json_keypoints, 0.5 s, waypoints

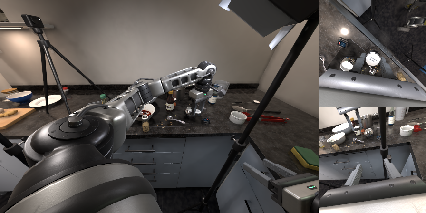R 449 47 141, 38 81 -44, 90 -43 0, 63. L 514 337 158, 0 0 -100, -100 7 0, 43. Base. Head 55 32. Camera 93 73 474, 49 69 -53, 82 -57 0
{"right": {"points": [402.9, -50.3, 193.6, 411.3, 64.9, 140.9, 486.6, 29.2, 140.7]}, "left": {"points": [514.4, 336.3, 278.5, 483.0, 339.1, 158.5, 545.7, 334.4, 158.5]}, "base": [0.0, 0.0, 0.000], "head": [0.959, 0.559]}

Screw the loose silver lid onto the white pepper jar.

{"right": {"points": [401.9, -48.7, 195.1, 410.3, 66.5, 142.3, 485.6, 30.8, 142.3]}, "left": {"points": [512.2, 339.2, 279.4, 483.4, 341.6, 159.3, 541.4, 337.3, 159.5]}, "base": [-0.3, 0.0, 0.195]}
